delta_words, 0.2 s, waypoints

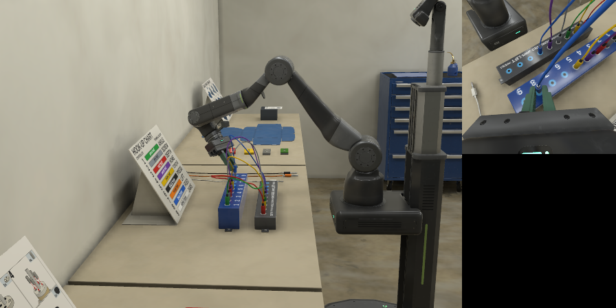R -6 566 2000, 52 77 -38, -58 -1 -81, 12. Base. Camera 1487, -1 25 97, 100 2 0

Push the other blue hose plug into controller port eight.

R left 1 down 14 tipaway 0 close 12 B500500500
